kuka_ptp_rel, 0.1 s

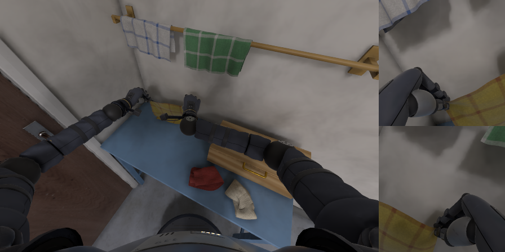R joints 51 13 -77 86 -22 -71 95, 658 14 209, 62 8 -78, 78 -16 60, 0, tips 15 41 125, 21 51 126, 4 48 126, -13 47 121, -27 49 109. L joints 45 46 -60 82 16 -10 56, 702 216 208, 52 -33 -79, -79 17 -59, 0, tips 14 -42 126, 21 -51 126, 4 -50 126, -12 -47 122, -27 -49 109. Torso joints 776. Base. Head 0 52. Camera 125 0 720, 61 0 -79, 0 -100 0

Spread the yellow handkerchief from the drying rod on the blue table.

R: PTP_REL {A1 -0.85, A2 -0.07, A3 -0.32, A4 0.13, A5 -0.96, A6 -0.24, A7 0.54}
L: PTP_REL {A1 -1.51, A2 0.09, A3 0.98, A4 0.43, A5 -0.71, A6 0.15, A7 0.03}
